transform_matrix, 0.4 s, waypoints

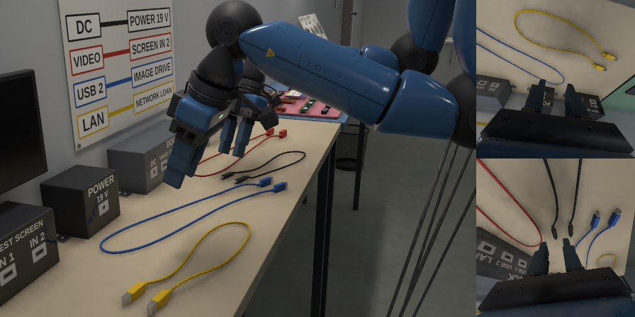R 499 -90 61, 14 36 -92, -93 37 0, 30. L 463 240 132, 38 1 -92, -2 100 0, 40. Base. Camera 164 863 389, 30 -90 -33, -95 -32 0
right matrix: -0.344 -0.928 0.143 0.499 -0.855 0.372 0.362 -0.090 -0.389 0.002 -0.921 0.061; gripper: 0.030
left matrix: -0.924 -0.025 0.381 0.463 -0.022 1.000 0.011 0.240 -0.381 0.002 -0.925 0.132; gripper: 0.040
base: 0.000 0.000 0.000

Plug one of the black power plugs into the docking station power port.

right matrix: -0.337 -0.931 0.141 0.504 -0.857 0.365 0.363 -0.085 -0.389 0.001 -0.921 0.017
left matrix: -0.925 -0.025 0.380 0.464 -0.022 1.000 0.011 0.240 -0.380 0.002 -0.925 0.132
